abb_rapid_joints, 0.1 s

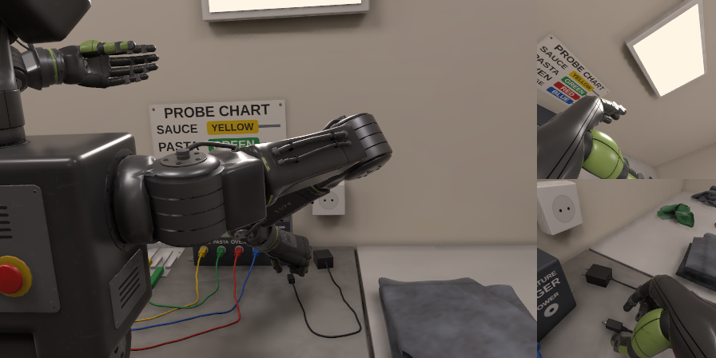R joints 96 46 -128 109 -143 78 -9, 532 -301 845, 51 12 -85, 23 -97 0, 21, tips 15 22 125, 15 73 125, 6 43 73, -10 41 66, -21 39 60. L joints 75 14 -32 134 42 -79 138, 365 -64 1338, 5 -99 9, -100 -4 9, 96, tips 15 12 123, 21 -106 124, 4 -106 125, -13 -107 122, -28 -104 102. Torso joints 399. Base. Camera -532 -387 1325, 96 11 -25, 10 -99 -5
T_ROB_R: MoveAbsJ [96.2,45.7,-128.5,109.3,-143.4,78.4,-9.1], vmax, fine, tool0;
T_ROB_R: g_MoveTo 21.1;
T_ROB_R: Set_thumb [14.8,21.7,124.5];
T_ROB_R: Set_index [15.0,72.7,125.4];
T_ROB_R: Set_middle [6.1,43.0,73.4];
T_ROB_R: Set_ring [-9.6,40.7,65.9];
T_ROB_R: Set_little [-21.0,38.9,59.9];
T_ROB_L: MoveAbsJ [74.5,14.4,-32.0,133.6,42.4,-79.2,138.3], vmax, fine, tool0;
T_ROB_L: g_MoveTo 96.0;
T_ROB_L: Set_thumb [15.0,12.0,123.1];
T_ROB_L: Set_index [21.1,-105.6,124.2];
T_ROB_L: Set_middle [4.0,-106.2,125.3];
T_ROB_L: Set_ring [-12.6,-106.9,121.5];
T_ROB_L: Set_little [-28.1,-104.4,102.2];
Set_torso [398.6];
Set_base [0.0,0.0,0.0];

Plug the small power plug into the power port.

T_ROB_R: MoveAbsJ [94.5,44.6,-128.5,107.1,-144.1,77.3,-8.6], vmax, fine, tool0;
T_ROB_R: g_MoveTo 13.9;
T_ROB_R: Set_thumb [14.8,26.7,124.5];
T_ROB_R: Set_index [15.0,67.7,125.4];
T_ROB_R: Set_middle [5.9,43.6,73.6];
T_ROB_R: Set_ring [-9.6,40.7,65.3];
T_ROB_R: Set_little [-21.2,38.9,59.7];
Set_base [0.1,0.0,0.0];
